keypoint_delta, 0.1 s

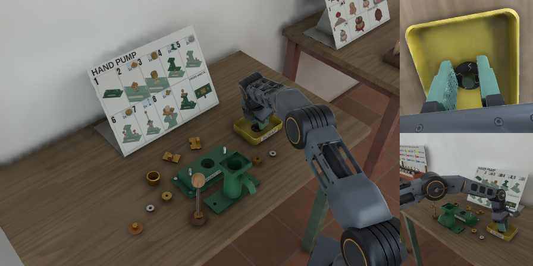R 206 977 1094, 23 95 20, 65 0 -76, 27. Camera 1009, 0 69 73, 100 0 0

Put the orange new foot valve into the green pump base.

R500498500493500508507500492
